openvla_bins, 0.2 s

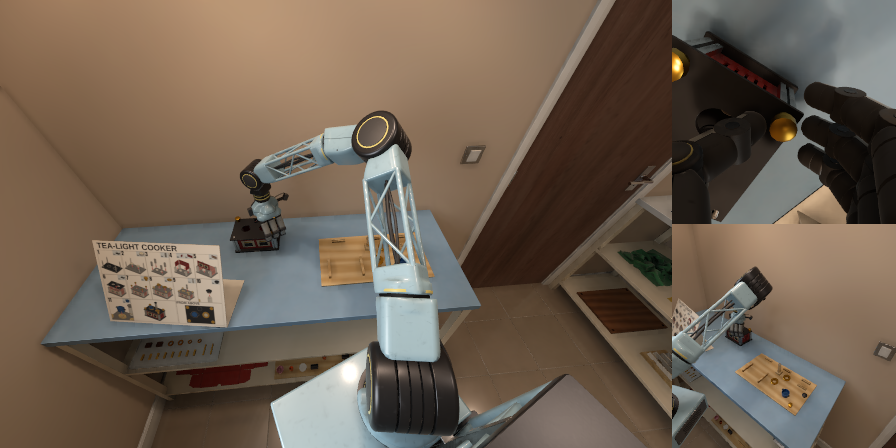R -270 28 1060, 1 71 70, 57 57 -59, 30, tips 0 -28 176, 30 25 178, 0 25 178, -30 25 178. Base. Camera 1758, 0 -71 -70

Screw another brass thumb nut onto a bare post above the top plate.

128 128 128 128 128 128 45 128 130 128 128 126 128 128 127 128 128 128 128 128 128 128
